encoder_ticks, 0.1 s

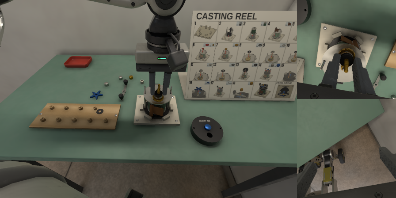R joints 130 64 -103 95 -71 112 -148, 400 -357 1075, 0 0 -100, 0 -100 0, 110. L joints 122 33 -108 113 116 -81 94, 372 102 972, -1 0 -100, -35 93 0, 23. Torso joints 328. Base. Head 22 45. Camera 115 30 1203, 65 26 -71, 37 -93 0
3524,2780,879,3126,1244,3318,366,110,3441,2429,821,3328,3364,1123,3112,23,328,0,0,2048,2295,2563

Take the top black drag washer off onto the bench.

3523,2782,879,3128,1243,3317,366,110,3456,2427,822,3321,3381,1116,3106,13,329,0,0,2048,2295,2563
